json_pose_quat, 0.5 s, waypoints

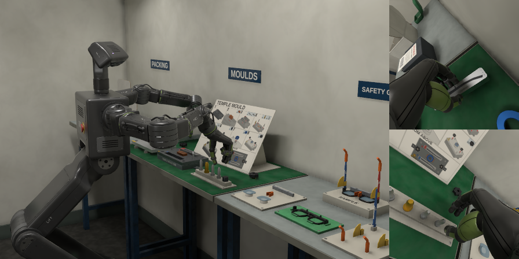R 419 -303 96, 0 0 -100, 99 13 0, 28, tips 15 25 125, 24 68 126, 6 68 125, -10 40 66, -21 39 59. L 590 443 36, -1 0 -100, 13 -99 0, 21, tips 15 -29 124, 21 -65 126, 4 -65 125, -13 -64 121, -28 -62 109. Base. Camera -385 -1927 600, 39 90 -20, 92 -39 -1
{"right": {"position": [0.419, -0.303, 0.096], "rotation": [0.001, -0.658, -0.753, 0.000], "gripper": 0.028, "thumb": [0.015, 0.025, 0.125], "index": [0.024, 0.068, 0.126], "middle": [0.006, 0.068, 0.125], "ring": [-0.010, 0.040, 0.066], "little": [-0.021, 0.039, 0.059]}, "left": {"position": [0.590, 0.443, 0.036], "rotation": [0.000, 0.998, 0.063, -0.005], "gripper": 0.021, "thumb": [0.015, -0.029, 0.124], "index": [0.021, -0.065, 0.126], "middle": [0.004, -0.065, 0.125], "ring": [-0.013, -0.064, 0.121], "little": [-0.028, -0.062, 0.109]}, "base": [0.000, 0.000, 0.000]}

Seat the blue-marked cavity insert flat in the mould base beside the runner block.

{"right": {"position": [0.418, -0.303, 0.096], "rotation": [0.003, -0.658, -0.753, 0.000], "thumb": [0.015, 0.025, 0.124], "middle": [0.006, 0.069, 0.125], "ring": [-0.010, 0.040, 0.067], "little": [-0.022, 0.039, 0.059]}, "left": {"position": [0.546, 0.364, 0.106], "rotation": [0.000, 0.992, -0.130, -0.003], "gripper": 0.006, "thumb": [0.016, -0.047, 0.118], "index": [0.021, -0.053, 0.122], "middle": [0.004, -0.061, 0.124], "ring": [-0.013, -0.062, 0.121]}}
